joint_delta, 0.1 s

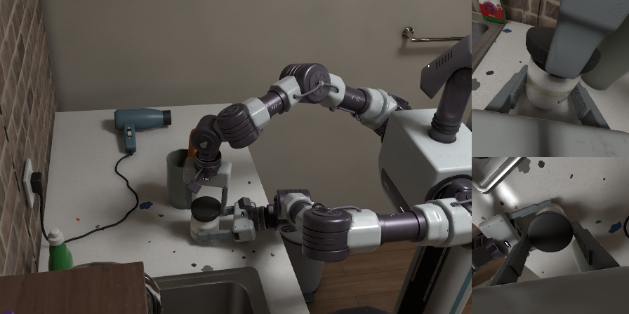R joints 123 -9 -145 54 -57 60 -98, 629 -48 1008, 0 0 -100, 95 -31 0, 77. L joints 97 9 -116 108 -39 -76 -25, 637 -51 942, 94 -23 -25, -24 -97 0, 72. Torso joints 639. Camera 821 975 1951, -20 -78 -60, -98 20 6

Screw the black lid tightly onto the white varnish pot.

R499500500501500498501490 L500500500500500500500490
